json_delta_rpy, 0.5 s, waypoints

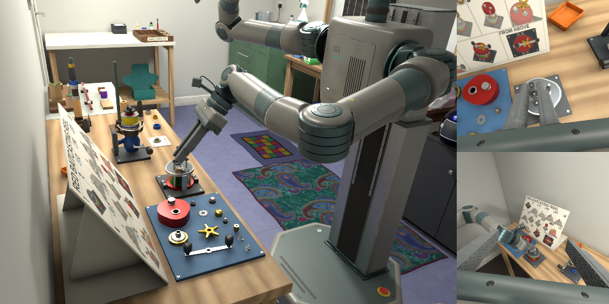R 458 -267 497, 62 66 -42, 65 -73 -20, 128. L 667 -10 99, 59 -8 -80, -13 -99 0, 15. Base. Camera 952 870 575, -40 -80 -45, -91 42 5

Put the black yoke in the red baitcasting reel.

{"right": {"position": {"x": 0.0, "y": 0.0, "z": -0.1}, "rotation": {"roll": -0.1, "pitch": 0.0, "yaw": 0.0}}, "left": {"position": {"x": 0.7, "y": -0.7, "z": -9.7}, "rotation": {"roll": 0.0, "pitch": 0.0, "yaw": 0.6}, "grip": 0.09}, "base": {"forward": 0.2, "left": 0.2, "turn_left": 0.0}}
